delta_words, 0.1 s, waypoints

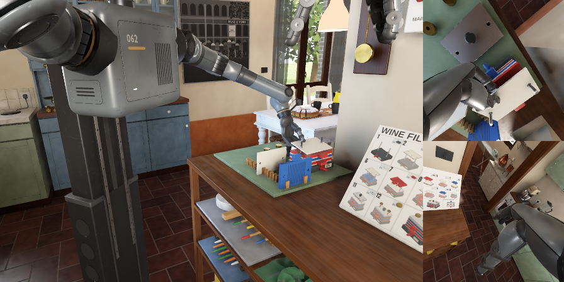R 173 -22 401, 0 100 0, 90 0 -43, 96, tips 17 -13 122, 29 106 123, 6 107 125, -18 107 121. L 396 378 1163, 43 39 -82, 12 -92 -38, 0, tips 17 -39 123, 24 -54 125, 6 -54 124, -13 -53 120. Base. Camera 499, -1 30 95, 100 3 0

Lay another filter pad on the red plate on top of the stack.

R right 0 L down 2 tipaway 2 tipleft 1 open 1t507465481i498521489m500507497r500504498 B500500499
